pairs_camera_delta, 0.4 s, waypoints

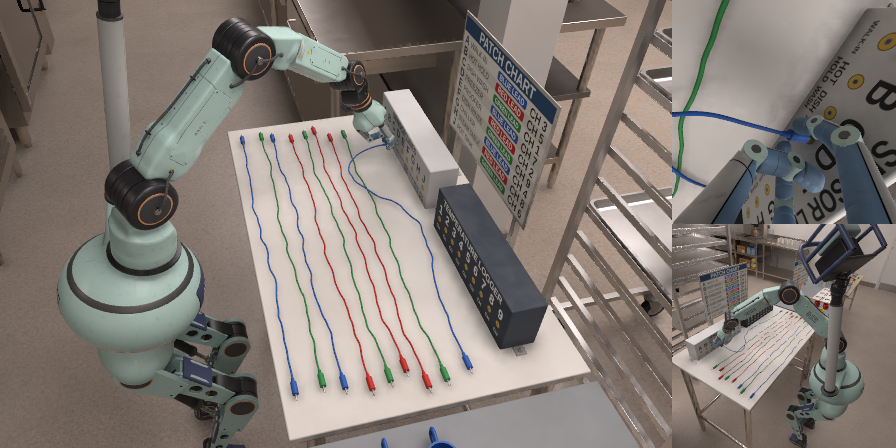R 132 -225 1680, 42 59 69, 88 -46 -14, 28, tips 0 28 102, 17 10 147, -17 9 146. Base. Camera 1037, 0 -73 -68

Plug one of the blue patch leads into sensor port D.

position x=-2 y=+0 z=+0 rotation rx=+0.1 ry=-0.2 rz=+0.1 grip=+1 thumb thumb_x=+0 thumb_y=+0 thumb_z=-1 index index_x=+1 index_y=+0 index_z=+0 middle middle_x=+0 middle_y=+0 middle_z=+0 | base forward=-1 left=+0 turn_left=+0.0
